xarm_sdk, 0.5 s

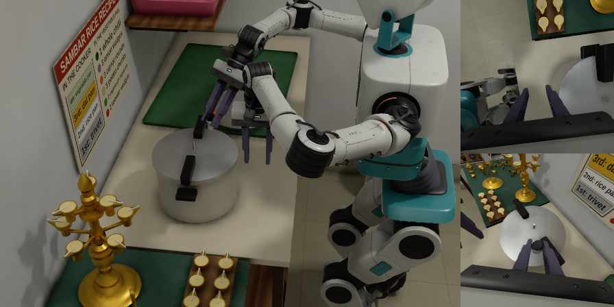R 546 109 235, 36 52 -77, 82 -58 -1, 28. L 390 220 208, 0 0 -100, 100 8 0, 46. Base. Camera 176 1420 1190, 18 -76 -62, -98 -21 -3
right.set_servo_cartesian([546.0, 109.4, 234.9, -179.5, -39.4, 54.6])
right.set_gripper_position(186)
left.set_servo_cartesian([389.8, 220.5, 208.4, 179.9, -0.2, 94.8])
left.set_gripper_position(306)
base.move(0.0, 0.0, 0.0)

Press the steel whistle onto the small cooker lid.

right.set_servo_cartesian([548.7, 146.3, 243.7, -180.1, -40.0, 54.9])
right.set_gripper_position(2)
left.set_servo_cartesian([389.6, 220.6, 208.2, 180.0, -0.1, 94.8])
base.move(0.0, 0.1, 0.0)
